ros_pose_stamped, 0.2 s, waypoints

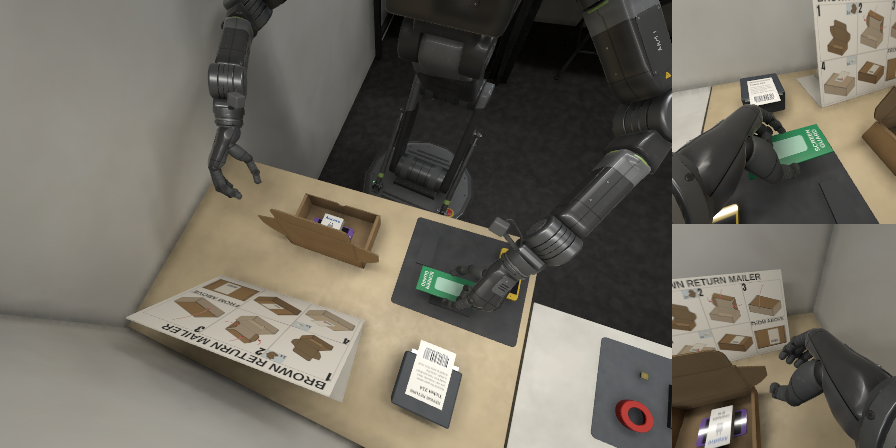R 599 -225 1024, 21 53 -82, 93 -37 0, 40, tips 15 19 124, 21 74 126, 4 75 125, -12 75 122, -27 77 109. L 563 278 892, 8 -57 -82, -99 -14 0, 34, tips 15 -12 124, 15 -79 125, 6 -45 63, -10 -42 56, -22 -41 51. Base. Camera 764 217 1637, -27 -31 -91, -50 86 -14
right_pose: {position: {x: 0.5990, y: -0.2255, z: 1.0242}, orientation: {x: -0.789, y: -0.536, z: -0.249, w: 0.170}}
right_gripper: {position: 0.0403}
right_thumb: {thumb_x: 0.0151, thumb_y: 0.0192, thumb_z: 0.1241}
right_index: {index_x: 0.0209, index_y: 0.0744, index_z: 0.1256}
right_middle: {middle_x: 0.0041, middle_y: 0.0747, middle_z: 0.1253}
right_ring: {ring_x: -0.0124, ring_y: 0.0752, ring_z: 0.1218}
right_little: {little_x: -0.0274, little_y: 0.0769, little_z: 0.1091}
left_pose: {position: {x: 0.5633, y: 0.2785, z: 0.8921}, orientation: {x: 0.721, y: -0.624, z: 0.229, w: 0.196}}
left_gripper: {position: 0.0345}
left_thumb: {thumb_x: 0.0150, thumb_y: -0.0125, thumb_z: 0.1243}
left_index: {index_x: 0.0152, index_y: -0.0790, index_z: 0.1253}
left_middle: {middle_x: 0.0062, middle_y: -0.0449, middle_z: 0.0629}
left_ring: {ring_x: -0.0103, ring_y: -0.0420, ring_z: 0.0560}
left_little: {little_x: -0.0218, little_y: -0.0414, little_z: 0.0510}
base: {forward: 0.0000, left: 0.0000, turn_left: 0.000}

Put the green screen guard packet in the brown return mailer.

right_pose: {position: {x: 0.5987, y: -0.2256, z: 1.0244}, orientation: {x: -0.788, y: -0.536, z: -0.250, w: 0.170}}
right_gripper: {position: 0.0407}
right_thumb: {thumb_x: 0.0151, thumb_y: 0.0184, thumb_z: 0.1244}
right_index: {index_x: 0.0209, index_y: 0.0743, index_z: 0.1257}
right_middle: {middle_x: 0.0041, middle_y: 0.0746, middle_z: 0.1254}
right_ring: {ring_x: -0.0124, ring_y: 0.0751, ring_z: 0.1217}
right_little: {little_x: -0.0274, little_y: 0.0767, little_z: 0.1091}
left_pose: {position: {x: 0.5351, y: 0.2332, z: 0.8999}, orientation: {x: 0.721, y: -0.624, z: 0.229, w: 0.197}}
left_gripper: {position: 0.0195}
left_thumb: {thumb_x: 0.0161, thumb_y: -0.0337, thumb_z: 0.1206}
left_index: {index_x: 0.0172, index_y: -0.0580, index_z: 0.1213}
left_middle: {middle_x: 0.0062, middle_y: -0.0441, middle_z: 0.0635}
left_ring: {ring_x: -0.0101, ring_y: -0.0419, ring_z: 0.0561}
left_little: {little_x: -0.0211, little_y: -0.0409, little_z: 0.0515}
base: {forward: 0.0000, left: 0.0002, turn_left: 0.000}
